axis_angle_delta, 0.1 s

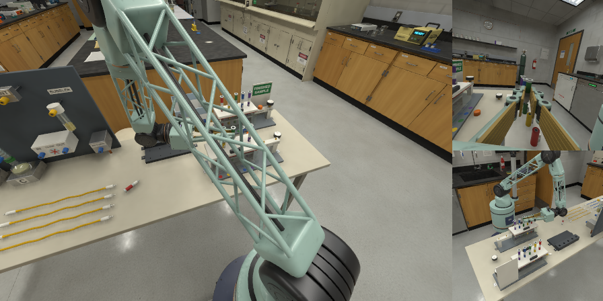R 542 -126 202, -42 -90 -9, -91 42 0, 13. Base. Camera 50 170 682, 61 -35 -71, -50 -87 0

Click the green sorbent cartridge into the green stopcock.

position: 0.0 0.0 -0.7; rotation: 0.98 -0.20 -0.07 0.2; gripper: 0.0
base: 0.0 0.0 0.0
